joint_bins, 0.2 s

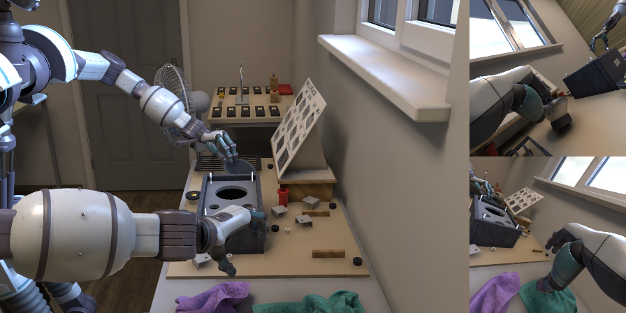R joints 76 79 -84 104 143 -22 -70, 653 -349 1037, 31 34 -89, 59 66 46, 81, tips 21 7 153, 34 109 155, 9 108 155. L joints 42 79 -67 96 28 38 37, 602 398 950, 52 -53 -67, -47 48 -74, 2, tips 22 -49 151, 32 -72 154, 11 -72 154. Torso joints 551. Base. Camera 657 -1186 1588, -2 93 -37, 100 1 -3

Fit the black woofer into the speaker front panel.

128 128 128 128 128 128 128 173 128 128 128 128 128 128 128 128 128 129 130 129 131 128 127 130 0 128 128 128 128 128 128 128 128 128 128 128 128 128
